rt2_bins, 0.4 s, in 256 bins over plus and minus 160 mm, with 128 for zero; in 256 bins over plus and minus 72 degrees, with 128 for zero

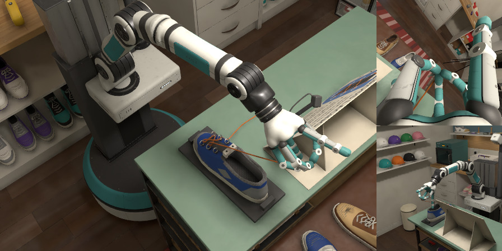R 875 57 266, 84 5 -54, 0 -100 -9, 3, tips 0 -8 133, 99 -32 140, 6 7 134, -7 8 134, -102 -33 138. Base. Camera 1087 -420 1114, -48 33 -81, 66 75 -8

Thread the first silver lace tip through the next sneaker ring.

0 79 110 112 129 145 124 255 128 128 128 128 128 128 128 128 128 128 128 128 127 128 127 128 128 128
